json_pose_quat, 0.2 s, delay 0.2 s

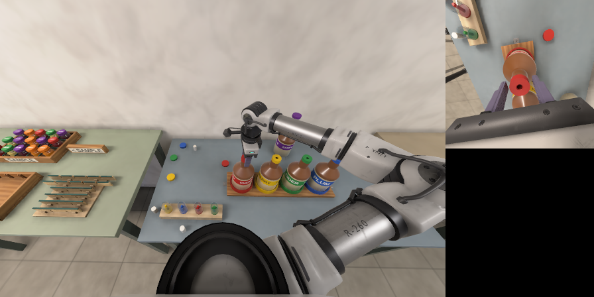R 641 -98 967, 1 1 -100, 100 5 1, 51. Base. Head 0 48. Camera 249 0 1465, 67 0 -74, 0 -100 0
{"arm": {"position": [0.641, -0.098, 0.967], "rotation": [0.001, -0.690, -0.724, -0.005], "gripper": 0.051}, "base": [0.000, 0.000, 0.000], "head": [0.001, 0.837]}

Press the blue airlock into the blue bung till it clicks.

{"arm": {"position": [0.627, -0.072, 1.007]}, "head": [0.000, 0.835]}
